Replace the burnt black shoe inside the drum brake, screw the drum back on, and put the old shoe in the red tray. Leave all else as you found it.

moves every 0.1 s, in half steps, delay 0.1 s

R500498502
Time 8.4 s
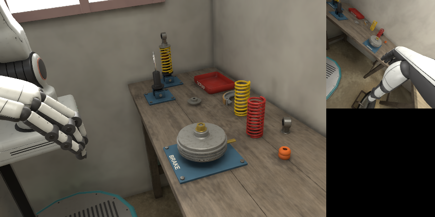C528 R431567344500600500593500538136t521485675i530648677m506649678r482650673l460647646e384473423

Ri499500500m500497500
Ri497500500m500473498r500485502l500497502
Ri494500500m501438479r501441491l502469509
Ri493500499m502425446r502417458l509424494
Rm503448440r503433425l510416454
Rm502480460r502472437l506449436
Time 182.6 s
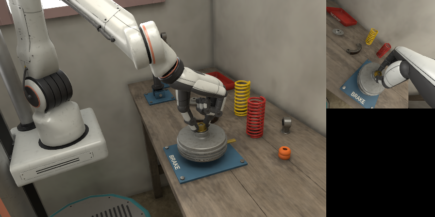C528 R515595404503600503593497535005t520547676i522585678m509563591r486558581l469559573e408484434

R498500502498546500500
R498500502498534500500
R498500502498528500500r500502499
R498500502496526500500
R498500502498526500500
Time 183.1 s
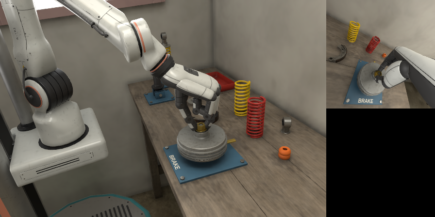C528 R515595404504600501600496496006t520548676i522585678m510564589r485560580l469560572e399483440

R498500502498526502500
R498500502498524502500
R498500502498524500500
R498500502498524500500
R498500502500526502500
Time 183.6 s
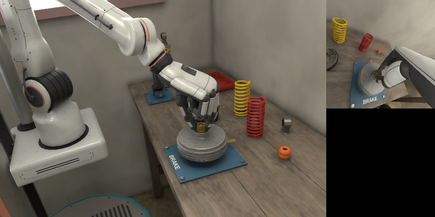C528 R515595404504600500596496472006t520548676i522585678m510564589r486561579l469560572e395483441

R498500502500524502500
R498500502498524502500t505515496
R498500500498524502500
R498500500498524502500
R498500502498524502500
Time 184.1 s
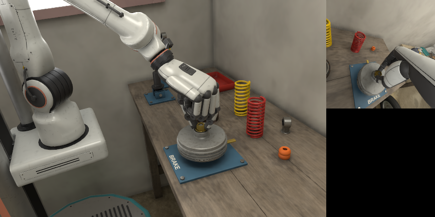C528 R515595404504600499587496450006t521548676i522585678m510564589r486561579l469560572e394483441

R498500502500526502500
R498500502500538502500
R498500502498554502500
R500500502498562502500
R500500502498570502500
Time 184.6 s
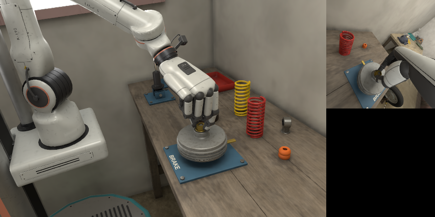C528 R515595404503600498565497424005t522548676i522586678m510564589r486561579l469560572e398483440

R500500500498584504500
R500500500498592504500
R502500500500598504500
R502498500500600504500
R502500500500602504500
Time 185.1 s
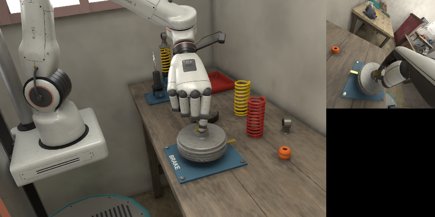C528 R515595404501600497492497400006t523548677i522585678m510564589r486561579l469560572e420486440

R500500500500582504500t501515495
R500500500500542502500
hold
hold
R498498502502516502500
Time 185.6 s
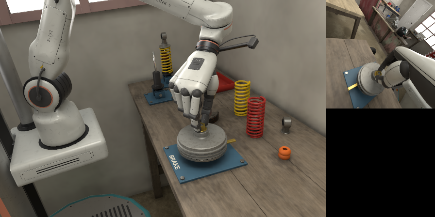C528 R515595404498600497439496421006t521548676i522585678m510564589r486561579l469560572e438492439

R498498502502532500500t503519494i503481493
R500500500500536500500i503480493
R498498500500536500500
R498498500500536500500t502520494
R498498500502536500500
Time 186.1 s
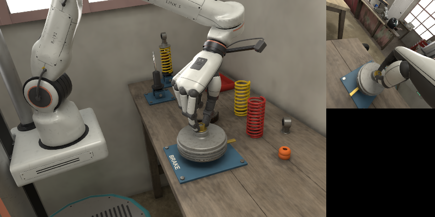C528 R515595404497600497421496439006t522548676i522585678m510564589r486561579l469560572e444496437

R500498500502536500500
R498498500500536500500
R498498500500536500500
R498498502500536500500
R498498502502536500500
